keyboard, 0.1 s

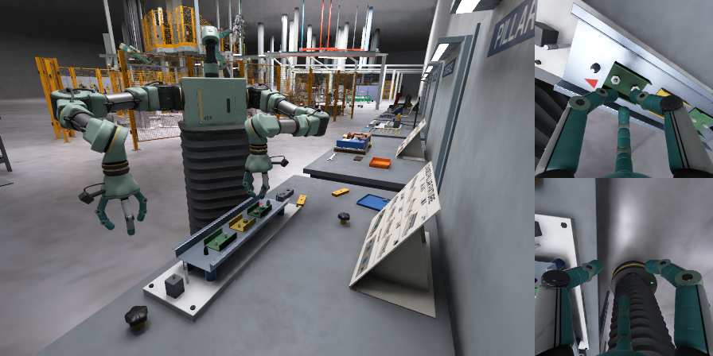R -386 357 632, 0 100 0, -62 0 79, 69, tips 0 -42 147, 37 21 147, -37 21 146. L -28 359 857, 0 100 -1, 51 -1 -86, 21, tips 0 18 146, 16 -9 147, -16 -9 147. Base. Camera 492, 0 33 94, 100 -1 0

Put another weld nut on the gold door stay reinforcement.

-
